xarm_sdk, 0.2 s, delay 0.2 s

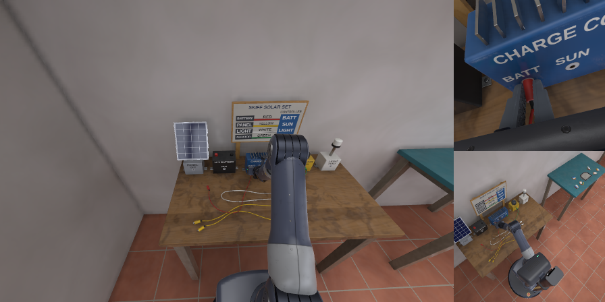R 704 -52 53, 76 5 -65, -2 -99 -10, 13. Base. Camera 28 149 754, 78 -4 -62, -5 -100 0
arm.set_servo_cartesian([704.1, -51.8, 53.3, -170.9, -49.0, -7.9])
arm.set_gripper_position(97)
base.move(0.0, 0.0, 0.0)

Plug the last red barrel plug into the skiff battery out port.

arm.set_servo_cartesian([702.8, -52.5, 54.5, -170.9, -49.0, -7.9])
arm.set_gripper_position(236)
base.move(0.1, 0.0, 0.0)
